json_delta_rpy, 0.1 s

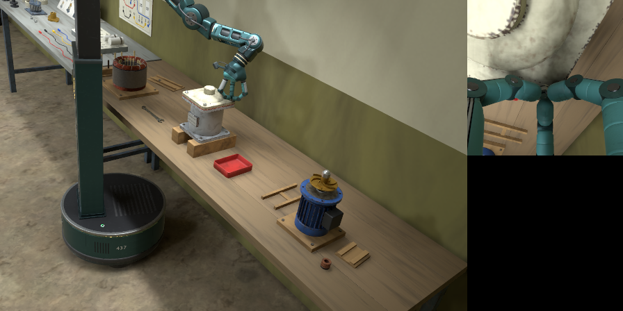R 418 -365 227, 0 0 -100, 98 21 0, 9, tips 0 -14 136, 10 6 137, -11 6 137. Base. Camera -241 -1971 986, 35 79 -51, 94 -33 13

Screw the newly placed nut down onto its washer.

{"arm": {"rotation": {"roll": 0.1, "pitch": -0.1, "yaw": 11.7}, "grip": 0.10, "thumb": {"thumb_x": 0.0, "thumb_y": -1.2, "thumb_z": -0.1}, "index": {"index_x": 1.2, "index_y": 0.1, "index_z": -0.2}}}
